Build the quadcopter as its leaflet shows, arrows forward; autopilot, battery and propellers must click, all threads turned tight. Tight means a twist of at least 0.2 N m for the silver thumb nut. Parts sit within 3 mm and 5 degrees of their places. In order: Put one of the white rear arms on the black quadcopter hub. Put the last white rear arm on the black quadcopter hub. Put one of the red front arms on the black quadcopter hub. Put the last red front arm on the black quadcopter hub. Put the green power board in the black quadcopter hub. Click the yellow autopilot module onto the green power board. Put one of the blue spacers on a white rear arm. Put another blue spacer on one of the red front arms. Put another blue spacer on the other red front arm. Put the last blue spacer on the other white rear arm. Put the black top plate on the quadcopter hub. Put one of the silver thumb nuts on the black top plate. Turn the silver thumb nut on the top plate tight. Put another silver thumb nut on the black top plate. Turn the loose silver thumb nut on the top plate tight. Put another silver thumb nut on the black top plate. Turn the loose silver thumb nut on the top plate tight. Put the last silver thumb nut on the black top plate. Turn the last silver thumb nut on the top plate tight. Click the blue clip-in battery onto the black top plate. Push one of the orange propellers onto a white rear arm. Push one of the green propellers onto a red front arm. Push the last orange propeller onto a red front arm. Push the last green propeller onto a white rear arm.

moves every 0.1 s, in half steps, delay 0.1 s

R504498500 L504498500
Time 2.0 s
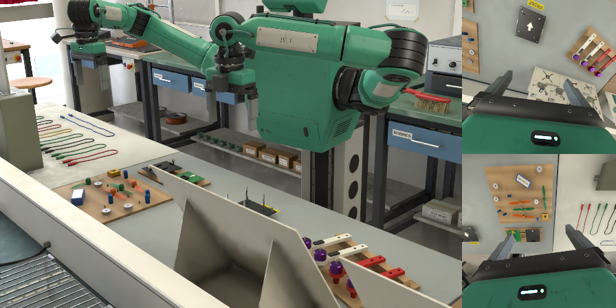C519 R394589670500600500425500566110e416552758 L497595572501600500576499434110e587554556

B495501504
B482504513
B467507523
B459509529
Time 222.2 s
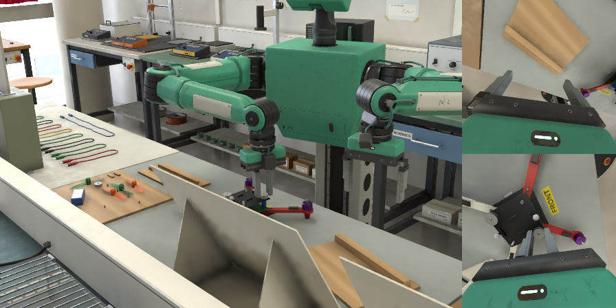C519 R514651601500600500598500518023e446588665 L573629544501600500420501561110e660583574

R498498504500616500500
R498498504500616500500
R498498504500618500500
R500498504500618500500
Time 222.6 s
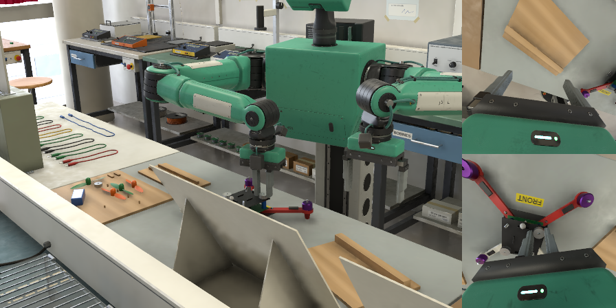C519 R514651601500600500577500436023e446587665 L573629544501600500420501561110e660583574

R500498502500618500500
R500498502500616500500e502492498
R500498502500616500500
R500498504500610500500
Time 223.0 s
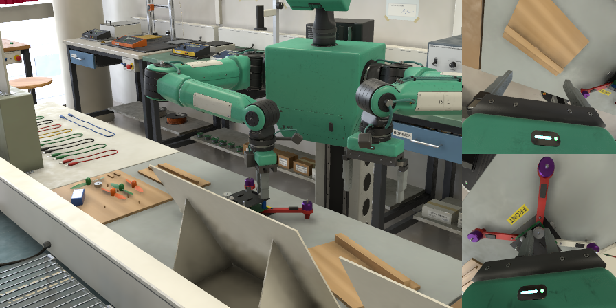C519 R514651601500600500498500400023e447585664 L573629544501600500420501561110e660582574

R500498504500568500500
R500498502500524500500
hold
hold
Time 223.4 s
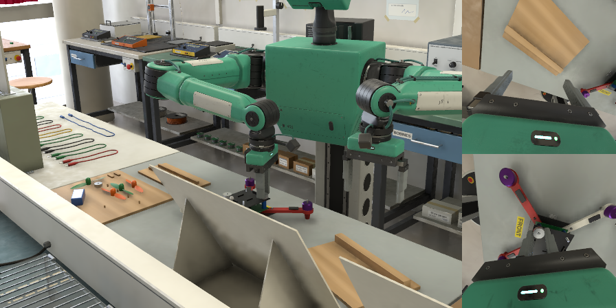C519 R514651601500600500458500409023e447585664 L573629544501600500420501561110e660582574

R500498502500500500510
R500498502500500500507
hold
hold
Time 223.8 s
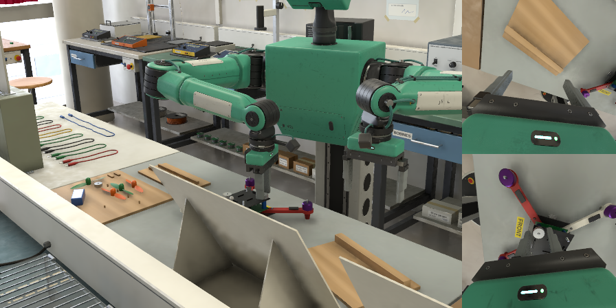C519 R514651601500600500457500409030e447585664 L573629544501600500420501561110e660582574

R500498504498492500500
R500492504498452500500
R498486504500410500500
R498484502500390500500
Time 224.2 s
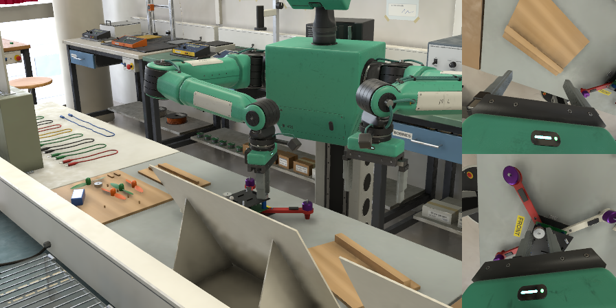C519 R514649602500600500492500400030e446585665 L573629544501600500420501561110e660582574

R500484502500386500500
R500490502500386500500
R500496504500386500500
R500498502500386500500
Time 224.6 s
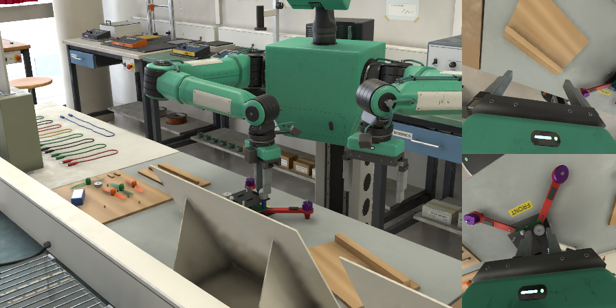C519 R514648601500600500562500422030e446586665 L573629544501600500420501561110e660582574

R500498502500386500500e502504498
R500498502500386500500
R500498504498386500500
R500498504498386500500
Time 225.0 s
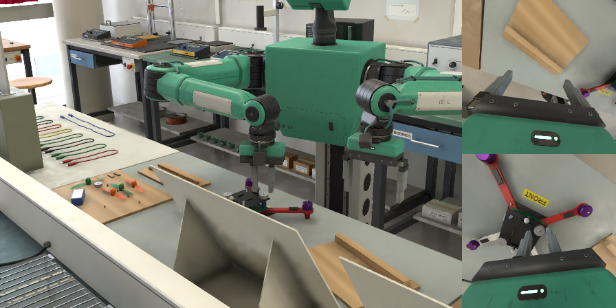C519 R514648601500600500600500508030e446587665 L573629544501600500420501561110e660582574

R498498504500386500500
R498498502500386500500
R500498502500388500500
R500498502500388500500
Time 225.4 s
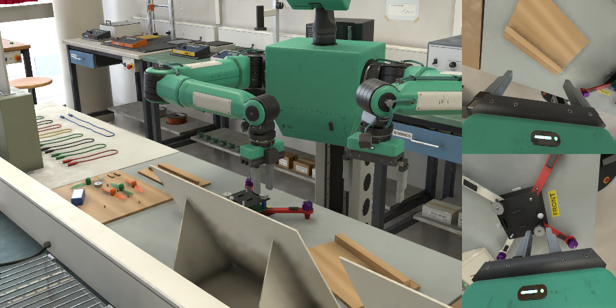C519 R514648601500600500567500574030e446589665 L573629544501600500420501561110e660582574

R500498502500386500500
R500498504500386500500
R500498504500386500500
R498498502500386500500
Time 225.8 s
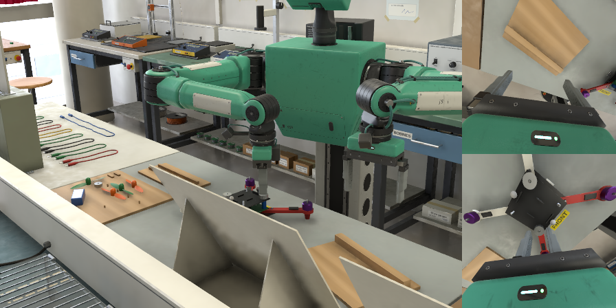C519 R514647602500600500488500599030e446590665 L573629544501600500420501561110e660582574

R498500502500386500500e500500500
R500500504500386500500
R500498504500386500500
R500502502500386500500
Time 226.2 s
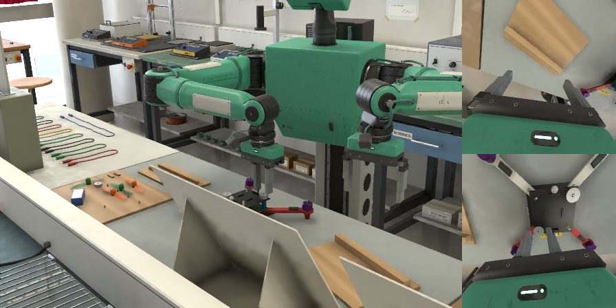C519 R514648602500600500417500555030e446590665 L573629544501600500420501561110e660582574

R500510502500386500500
R500514502500386500500
R500514502500394500500
R500506504498434500500
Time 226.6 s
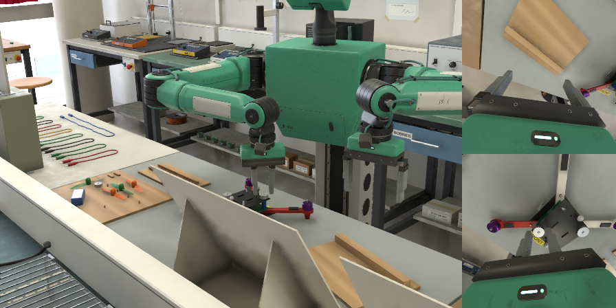C519 R514650601500600500404500473030e446593665 L573629544501600500420501561110e660582574

R500500504
hold
hold
R498498502500550500470
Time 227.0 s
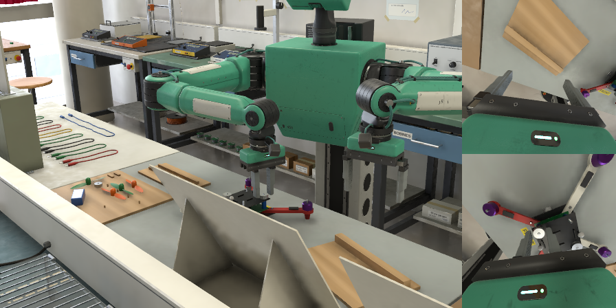C519 R514651601500600500411500455030e446593665 L573629544501600500420501561110e660582574

R498498502500598500500
R500498502500616500500e502496498
R498498502500618500500
R498498502500618500500
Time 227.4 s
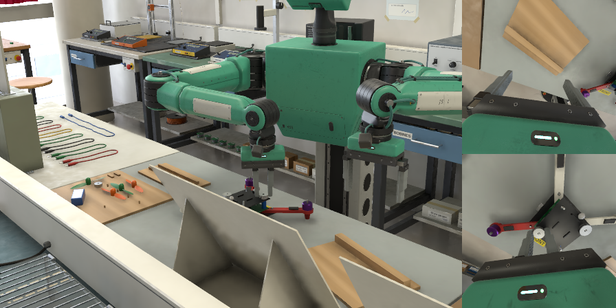C519 R514651601500600500403500523023e446593665 L573629544501600500420501561110e660582574

R498498502500618500500
R498498502500618500500
R498498502500618500500e502494498 Le494500498
R498498504500618500500
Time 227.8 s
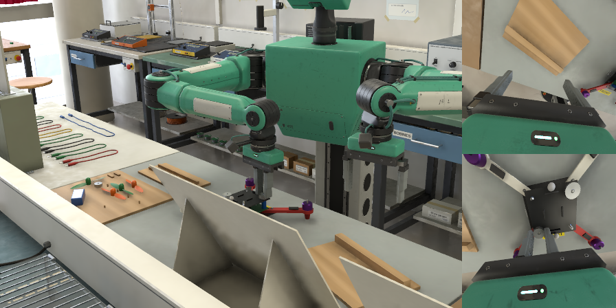C519 R514651601500600500457500590023e446592664 L573629544501600500420501561110e660582574

R498498504500618500500
R498498504500618500500
R498498502500618500500
R498498502500618500500
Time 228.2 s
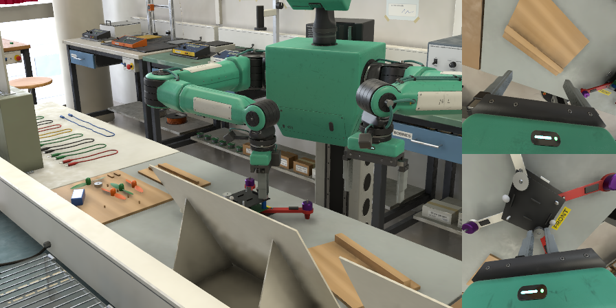C519 R514651601500600500543500590023e446592665 L573629544501600500420501561110e660582574

R498498504500618500500
R498498504500620500500
R498498504500620500500
R498498502500618500500e502494498
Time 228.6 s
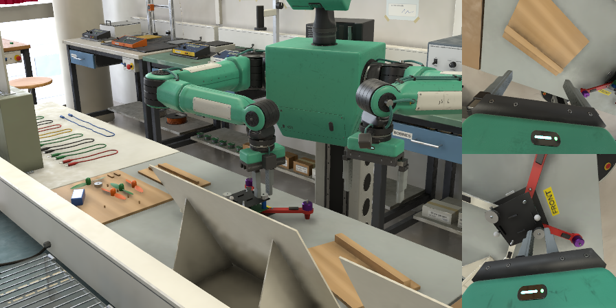C519 R514651601500600500597500523023e446592665 L573629544501600500420501561110e660582574

R498498502500620500500 Le498506498
R498498502500622502500e504494496
R498498502500620502500
R498498502500620500500
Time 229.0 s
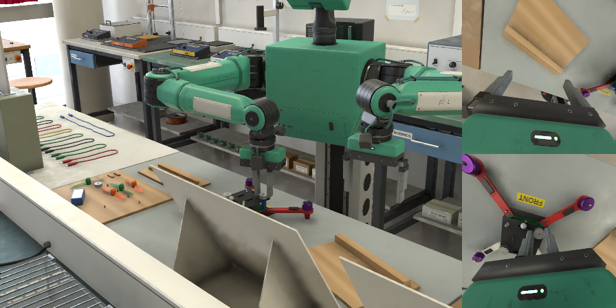C519 R514651601500600500579500439024e446590664 L573629544501600500420501561110e660581574

R498500504500618500500
R498498504500604500500e504492498
R498498504500590500500
R500498504500582500500
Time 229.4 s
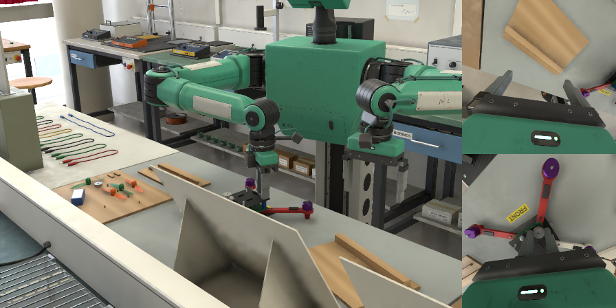C519 R514651601500600500511500401023e446589665 L573630544501600500420501561110e660583574

R500498504500576500500
R502498504500548498500
R502498504500518498500
R500498502500504500500
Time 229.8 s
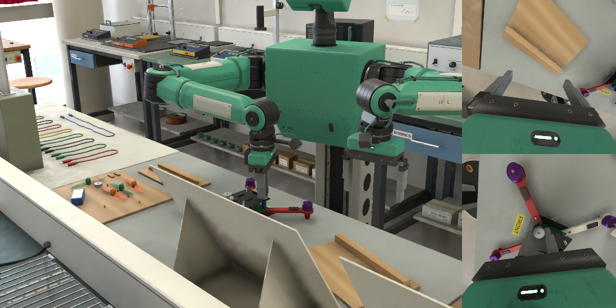C519 R514651601500600500468500405024e446589665 L573629544501600500420501561110e660583574

hold
R500498504500502500510
R500498504500502500506
hold
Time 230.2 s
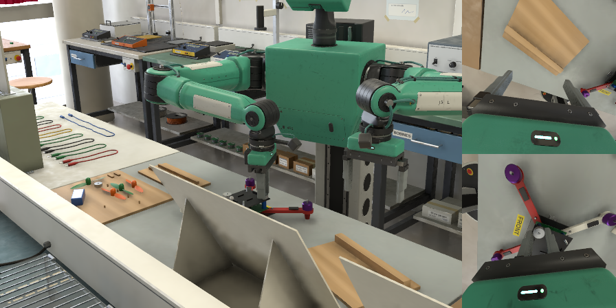C519 R514651602500600500467500406029e446589665 L573629544501600500420501561110e660583574

hold
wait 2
R500494502
R498486502
R494474504500496500500
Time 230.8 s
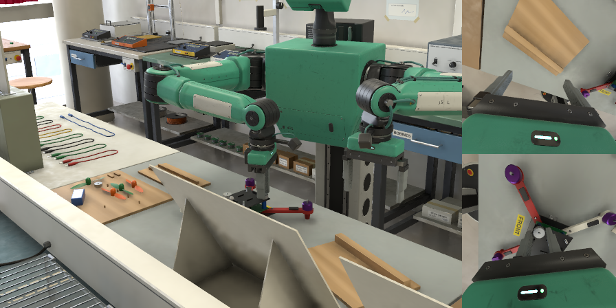C519 R514650601500600500467500406029e446588665 L573629544501600500420501561110e660583574

R488464508500492500500
R474464516500482500500
R456474524500468500504
R434486535500454500500
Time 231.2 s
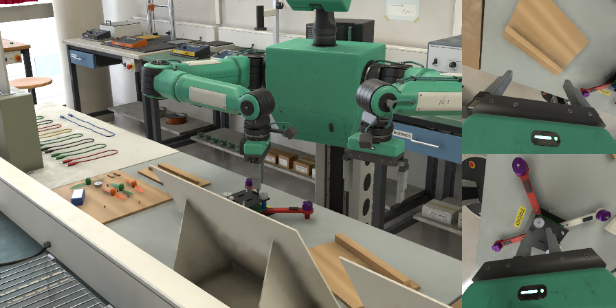C519 R508643604500600500481500402033e442585669 L573629544501600500420501561110e660583574

R414494543500442500500
R402498551500434500500
R396498553500428500500
R392500555500424500500
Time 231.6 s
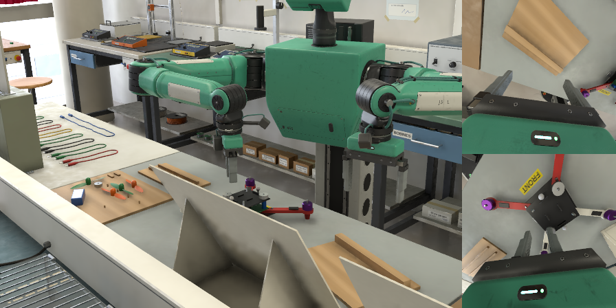C519 R485642616500600500536500407033e429587687 L573629544501600500420501561110e660583574

R392500555500424500500
R392500553500424500500e461504590
R392498553500424502500
R392498555500424502500
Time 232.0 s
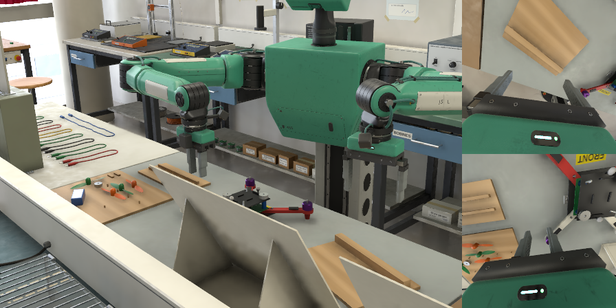C519 R464642626500600499577500436033e420588708 L573629544501600500420501561110e660582574

R392500555500424500500
R392498553500424500500
R392498553500424502500
R392498553500424502500e493504576
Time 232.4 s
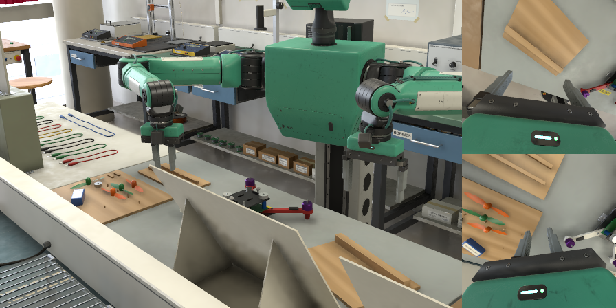C519 R440643638500600500599500488033e416590728 L573629544501600500420501561110e660583574

R392498553500424500500e497500568
R394498553500424500500
R394500553500424502500
R394502553500426502500
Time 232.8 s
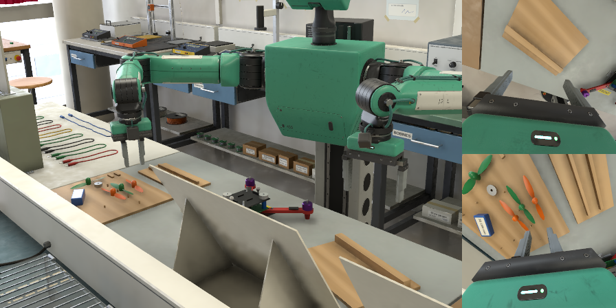C519 R417643650500600499590500544033e416591743 L573629544501600500420501561110e660582574

R396504553502428502500
R406514547502432502500
R420528541500442500500
R440540531500456500500
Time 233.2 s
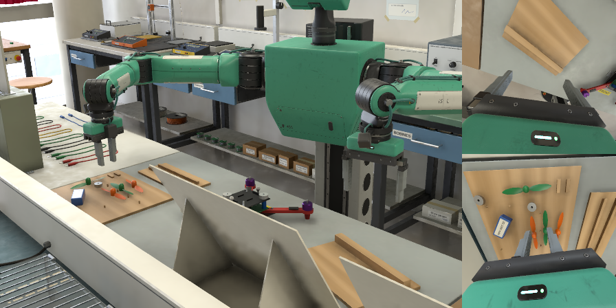C519 R394648661501600500555500584033e416593751 L573629544501600500420501561110e660582574

R460548522500470502500
R478544512500482502500e498506500
R492536506
R500520502
